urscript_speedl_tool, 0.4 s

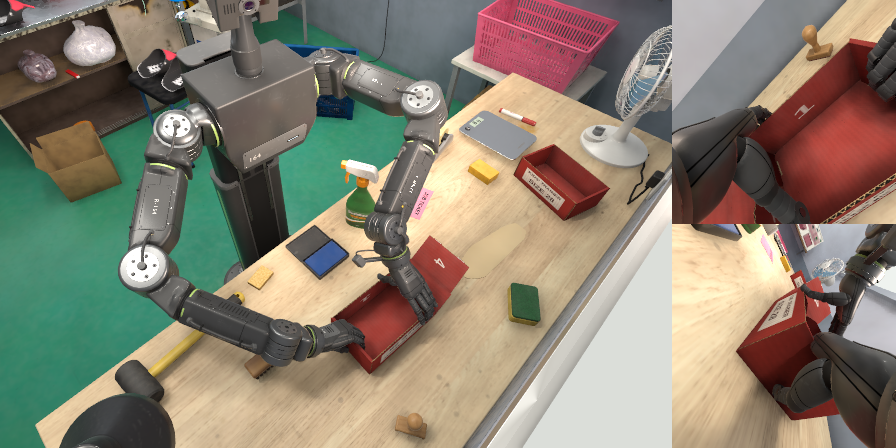R 31 897 344, 39 91 -14, 74 -23 63, 6, tips 11 33 102, 17 51 104, 4 52 104, -11 56 101, -24 58 92. L 155 855 439, -3 100 4, -64 -5 76, 81, tips 12 31 88, 18 -112 88, 3 -111 91, -10 -111 88, -26 -106 69. Base. Camera 919, 0 79 61, 100 0 0

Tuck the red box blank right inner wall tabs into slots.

speedl(in_tool([-0.010, 0.004, -0.022, 0.00, 0.00, 0.00]), a=5) # right
rq_move(211) # right
set_thumb([0.000, -0.010, 0.000]) # right
set_index([0.000, 0.009, 0.000]) # right
set_middle([0.000, 0.004, 0.000]) # right
set_ring([0.000, 0.004, 0.000]) # right
set_little([0.002, 0.008, 0.000]) # right
speedl(in_tool([0.000, 0.000, 0.001, 0.00, 0.00, 0.00]), a=5) # left
rq_move(0) # left
set_thumb([0.002, 0.002, 0.000]) # left
set_index([-0.001, 0.005, 0.000]) # left
set_middle([0.000, 0.000, 0.000]) # left
set_ring([0.000, 0.000, 0.000]) # left
set_little([0.000, 0.000, 0.000]) # left
set_base([0.000, 0.000, 0.000])
